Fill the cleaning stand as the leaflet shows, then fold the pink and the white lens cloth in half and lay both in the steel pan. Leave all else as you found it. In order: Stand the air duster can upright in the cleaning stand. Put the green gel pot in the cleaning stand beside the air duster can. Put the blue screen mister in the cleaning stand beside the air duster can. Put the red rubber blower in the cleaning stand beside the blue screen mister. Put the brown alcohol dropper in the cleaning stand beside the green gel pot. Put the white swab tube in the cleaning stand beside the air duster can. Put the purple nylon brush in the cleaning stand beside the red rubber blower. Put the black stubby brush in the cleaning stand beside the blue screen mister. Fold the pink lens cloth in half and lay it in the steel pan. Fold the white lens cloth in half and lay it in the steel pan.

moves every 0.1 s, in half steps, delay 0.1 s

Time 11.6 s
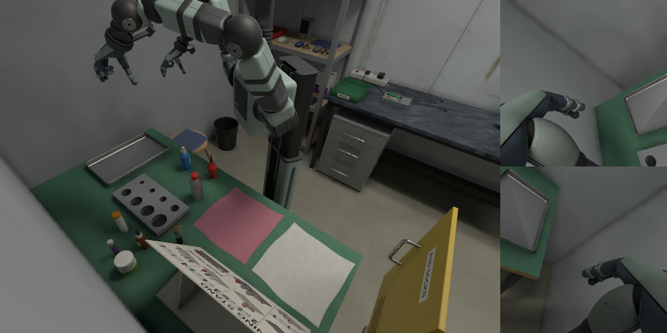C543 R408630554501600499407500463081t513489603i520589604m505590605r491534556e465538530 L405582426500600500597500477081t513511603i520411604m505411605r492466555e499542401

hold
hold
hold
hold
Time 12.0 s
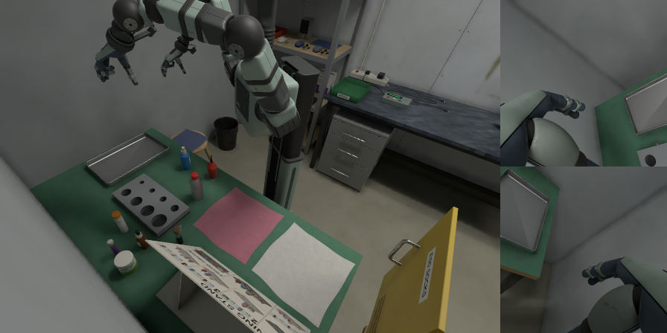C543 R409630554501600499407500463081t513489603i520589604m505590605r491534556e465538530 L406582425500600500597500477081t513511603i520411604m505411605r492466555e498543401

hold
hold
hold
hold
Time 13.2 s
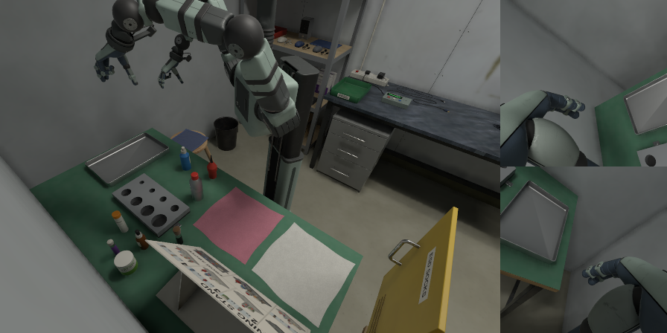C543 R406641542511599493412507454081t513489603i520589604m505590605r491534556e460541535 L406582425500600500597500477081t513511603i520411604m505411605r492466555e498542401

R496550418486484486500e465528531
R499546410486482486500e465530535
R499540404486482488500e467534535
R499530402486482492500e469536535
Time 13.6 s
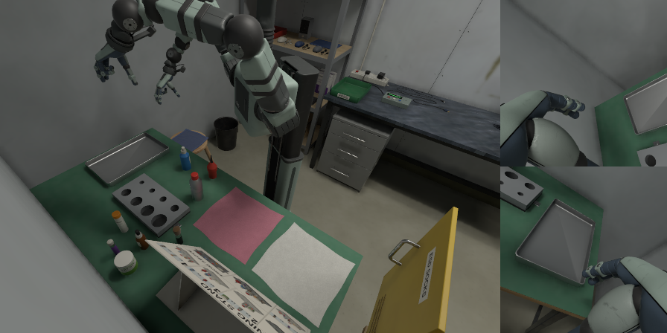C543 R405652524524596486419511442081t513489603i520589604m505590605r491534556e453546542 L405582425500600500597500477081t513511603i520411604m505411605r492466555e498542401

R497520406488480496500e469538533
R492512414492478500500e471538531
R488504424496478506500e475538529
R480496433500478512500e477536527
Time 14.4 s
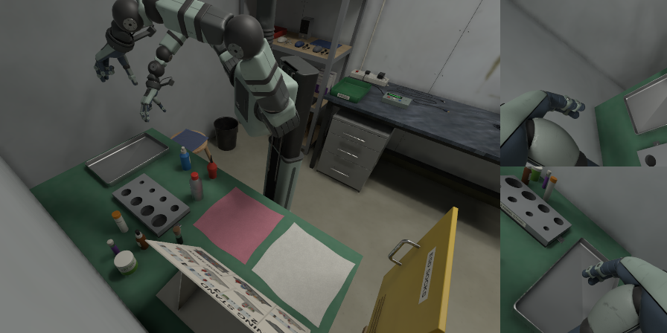C543 R396654494519598491442504419081t513489603i520589604m505590605r491534556e443561554 L405582425500600500597500477081t513511603i520411604m505411605r492466555e498543401

R470470483507486518500e490522514
R474468487506490516500e492520512
R478470491506492514500e494518510
R482474495506494512500e494514506
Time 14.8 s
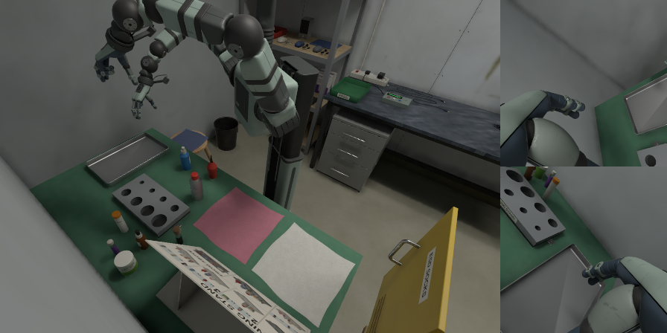C543 R388648491506600497450501414081t513489603i520589604m505590605r491534556e441566558 L406582425500600500597500477081t513511603i520411604m505411605r492466555e498542401

R488478498504496508500e496510504
R492484498502498506500e496508502
R498492498502498504500e496504500
R502496500
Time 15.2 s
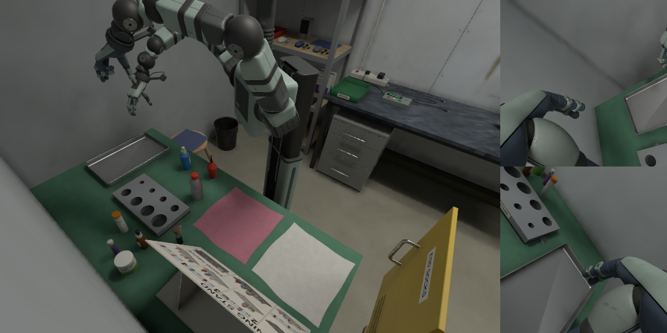C543 R385644490500600500452500412081t513489603i520589604m505590605r491534556e441569560 L406582425500600500597500477081t513511603i520411604m505411605r492466555e498543401

hold
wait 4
R506496498
hold
hold
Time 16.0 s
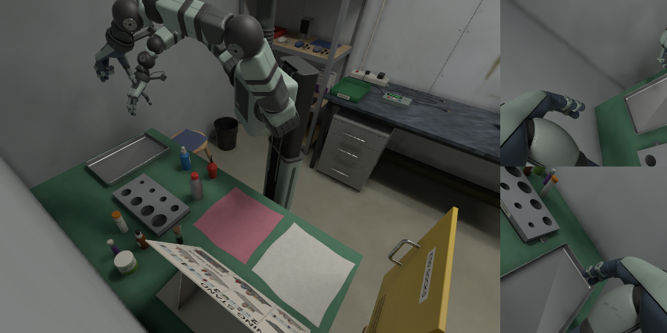C543 R385644490500600500452500412081t513489603i520589604m505590605r491534556e441568560 L405582425500600500597500477081t513511603i520411604m505411605r492466555e498542401

L504500498i500501501
L510510498500506500500t500496501i500506501m500504500
L518522497500514500500t500495501i500507501m500505500
L528540491500522500500t500496501i500503500m500505500
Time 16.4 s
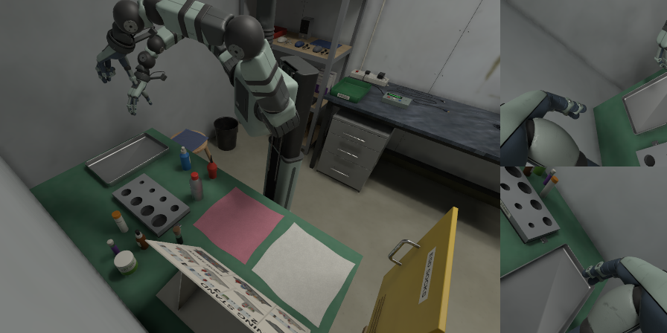C543 R385643491500600500452500412081t513489603i520589604m505590605r491534556e441568560 L406583425500600500596500474081t513508604i520417606m505413605r492466555e499543400

L538554489500530500500t500495500i500499499m500505500
L542560489500534500500i500497498m500504500
L544564489500536500500t500497500i500497498
L544566489500538500500i501497498
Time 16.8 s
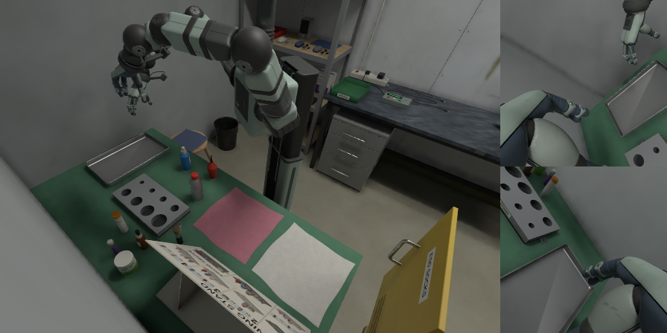C543 R385643490500600500452500412081t513489603i520589604m505590605r491534556e441568560 L414595423500600499588500453070t513503604i519421607m505418605r492466555e503545389

L544564491502538500500i501497498
R502498498 L544564491502536500500t500497500i500493498m500502500
L544566489500536498500t500491501i500496499m500504500r500500498
L544564489500536500500t500501500i500495498m501500500r500501500
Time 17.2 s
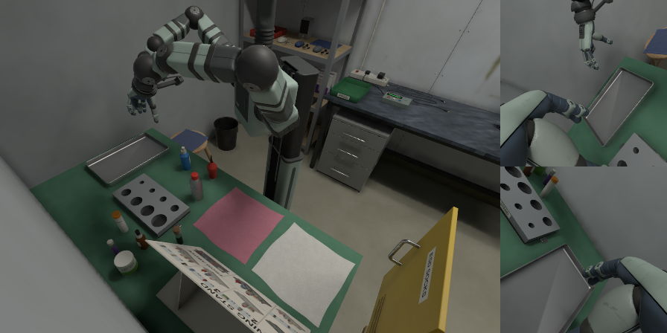C543 R385643490500600500452500412081t513489603i520589604m505590605r491534556e441568560 L423610421500600500571500430068t513500604i520419607m505420605r492466555e506551378

L544564491500536500500i500499499m500499500r500500501
L544564491500538500500i500498499m500498500r500500501e497530470
L544564491500538498500
L544564489500536498500i501497498
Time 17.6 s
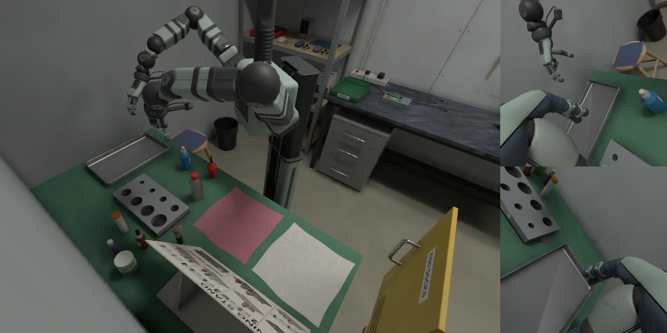C543 R385643490500600500452500412081t513489603i520589604m505590605r491534556e441568560 L432624419500600500549500413069t513502605i519421607m505420605r492466556e507557371

L544564489500536500500i501497498
L544564491500536500500t500495501i500494499m500502500
L544564491500536500500t500488501i500497499m500505500r500500498
L544564489500538500500t500482501i500502501m500508500
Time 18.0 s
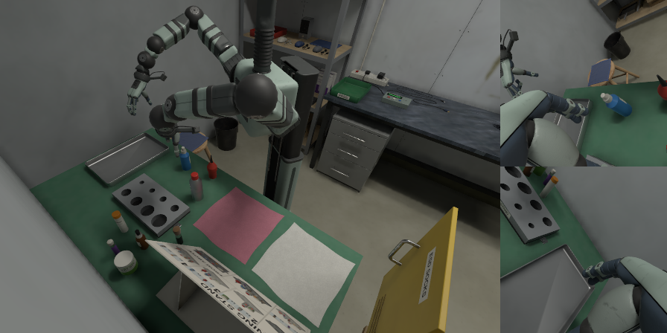C543 R385643490500600500452500412081t513489603i520589604m505590605r491534556e441568560 L441638417500600500523500403068t513500605i520418606m505421605r492466556e506561367

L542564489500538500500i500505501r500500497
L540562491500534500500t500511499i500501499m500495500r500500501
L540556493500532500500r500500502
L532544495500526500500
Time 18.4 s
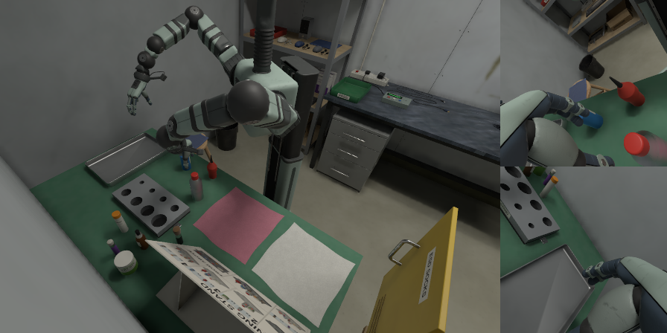C543 R385643490500600500452500412081t513489603i520589604m505590605r491534556e441568560 L450652415500600501496501400058t513493606i520421607m505423605r492466554e502564367

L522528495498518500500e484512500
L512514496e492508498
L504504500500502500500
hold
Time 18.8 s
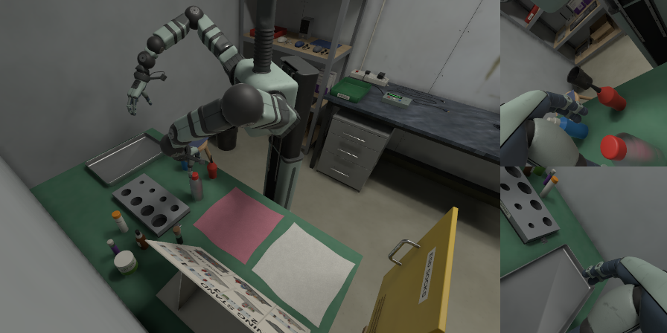C543 R385643490500600500452500412081t513489603i520589604m505590605r491534556e441568560 L454658414500600500485500401070t513502605i520420606m505420605r492466555e499566367

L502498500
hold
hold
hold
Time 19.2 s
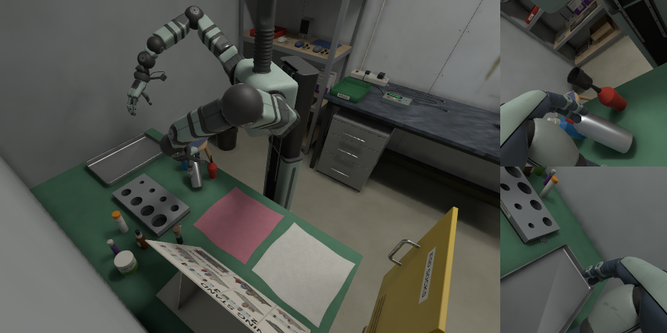C543 R385643490500600500452500412081t513489603i520589604m505590605r491534556e441568560 L454658414500600500485500401070t513502605i520420606m505420605r492466555e499566367

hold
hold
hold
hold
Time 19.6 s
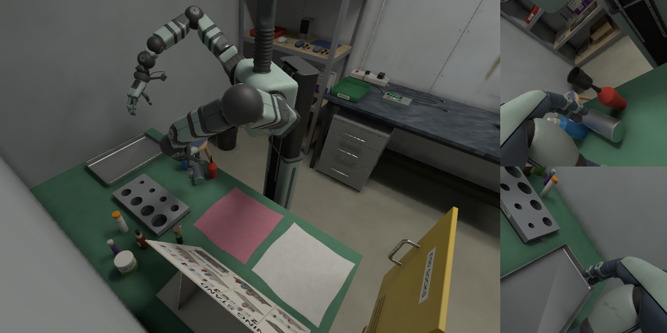C543 R385643490500600500452500412081t513489603i520589604m505590605r491534556e441568560 L454658414500600500485500401070t513502605i520420606m505420605r492466555e499566367

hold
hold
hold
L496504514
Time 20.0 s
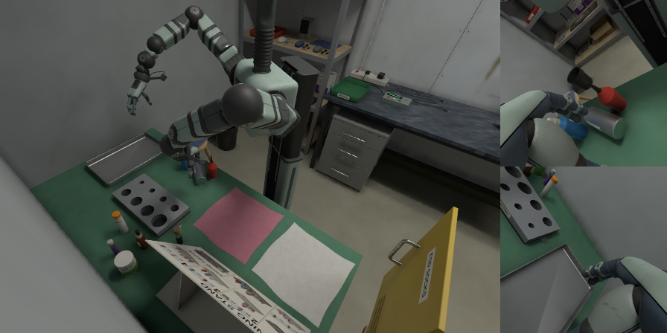C543 R385643490500600500452500412081t513489603i520589604m505590605r491534556e441568560 L454658414500600500485500401070t513502605i520420606m505420605r492466555e499566367

L489508530
L479514549
L472522561
L479538551
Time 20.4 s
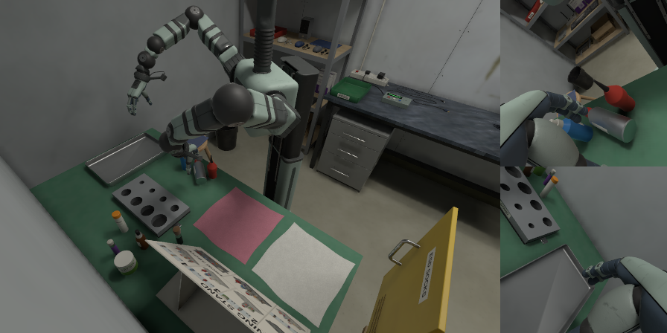C543 R385643490500600500452500412081t513489603i520589604m505590605r491534556e441568560 L450660422500600500485500401070t513502605i520420606m505420605r492466555e494568369

L489552532t500499500i500501500m500502500
L496558514500500502500t500496500i500504500m500505500
L502558502i500504500
L504548498t500496500i500504500
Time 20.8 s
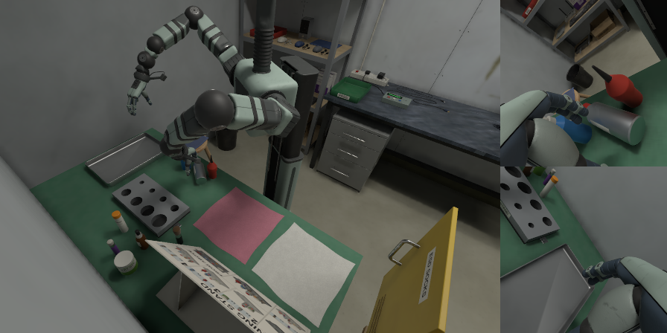C543 R385643490500600500452500412081t513489603i520589604m505590605r491534556e441568560 L447672428500600500485500401065t513500605i520422606m505423605r492466555e483574373

L502536498t500497500i500501500m500502500
L502520498t500489500i500505500m500506499r500500498
Lt500499500i500501500m500501500r500500501
Lm500498500r500500501
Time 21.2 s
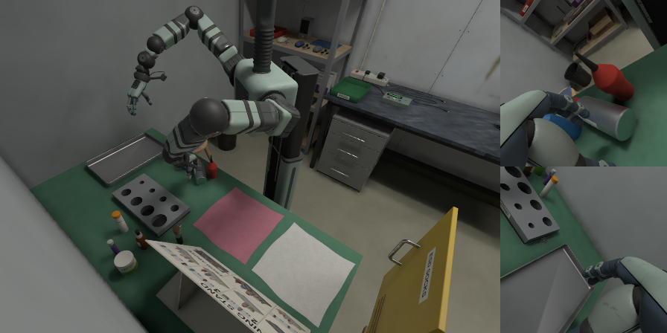C543 R385643490500600500452500412081t513489603i520589604m505590605r491534556e441568560 L447679428500600500485500401053t513492605i520427606m505428605r492466554e479579374

Lt500501500i500501500m500501501r500500501
Lt500498500i500501500m500502500
Lt500489499i500505500m500507499r500500498
Lt500499500i500502500m500501500r500500499
Lt500495500i500504500m500504500
